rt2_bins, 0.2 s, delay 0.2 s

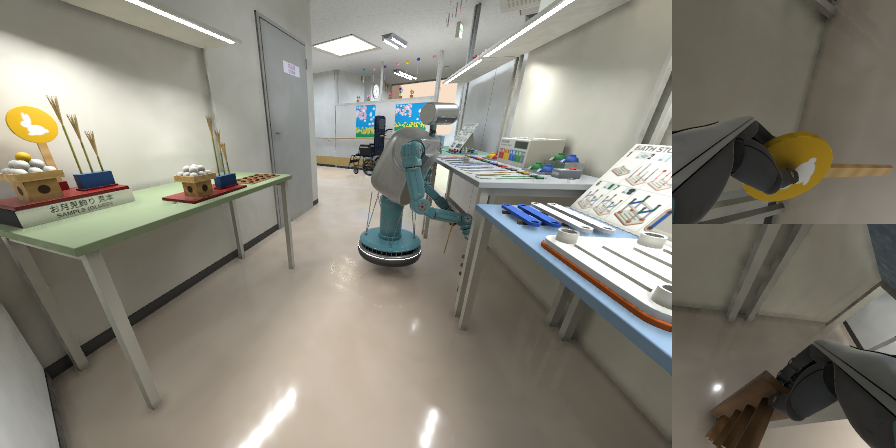R 574 -131 332, -3 5 -100, 85 -52 -5, 6, tips 15 33 124, 22 54 125, 5 55 125. L 372 312 347, -9 46 -88, -99 -16 2, 3, tips 14 -35 124, 19 -53 126, 4 -54 125. Base. Camera 634 -1606 1036, -54 76 -37, 82 57 -1

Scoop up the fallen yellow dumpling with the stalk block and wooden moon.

0 121 132 128 128 128 128 255 128 128 128 128 128 128 128 128 128 128 128 128 128 128 128 255 128 128 128 128 128 128 128 128 128 128 128 128
